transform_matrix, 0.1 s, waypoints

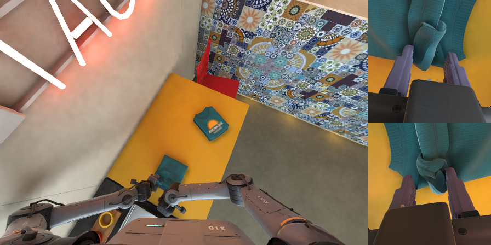R 77 62 838, 17 -8 -98, 89 -41 19, 43. L 131 180 837, 17 -8 -98, -89 41 -19, 44. Base. Camera 212 1 1766, 31 1 -95, 3 -100 0
right matrix: 0.417 0.893 0.173 0.077 0.909 -0.409 -0.079 0.062 0.000 0.190 -0.982 0.838; gripper: 0.043
left matrix: -0.422 -0.891 0.168 0.131 -0.907 0.415 -0.080 0.180 0.002 -0.186 -0.983 0.837; gripper: 0.044
base: 0.000 0.000 0.000

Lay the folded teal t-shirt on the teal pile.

right matrix: 0.417 0.902 0.111 0.075 0.909 -0.414 -0.046 0.062 0.004 0.121 -0.993 0.838; gripper: 0.048
left matrix: -0.422 -0.900 0.107 0.129 -0.907 0.418 -0.056 0.181 0.006 -0.120 -0.993 0.837; gripper: 0.048
